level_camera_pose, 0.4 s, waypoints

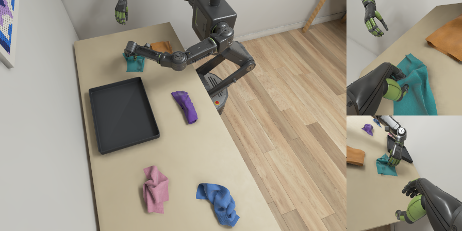R -347 945 1389, -2 98 -18, -19 -18 -97, 50, tips 15 14 124, 21 79 125, 4 79 125, -13 80 122, -27 82 109. L -264 1041 1097, -1 100 3, 34 3 -94, 3, tips 16 -43 121, 21 -59 124, 4 -62 124, -13 -59 122, -28 -61 109. Base. Camera 1835, 0 85 52, 100 0 0
R413736597498598482481482403050t500500500i500500500m500500500r500500500l500500500 L434760524499600503534503406003t500500500i500500500m500500500r500500500l500500500 B500500500

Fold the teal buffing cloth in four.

Ri500499500m500499500l500499500 L434761523499600502534502406000t500491497i499508498m500505499r500502499l501502500
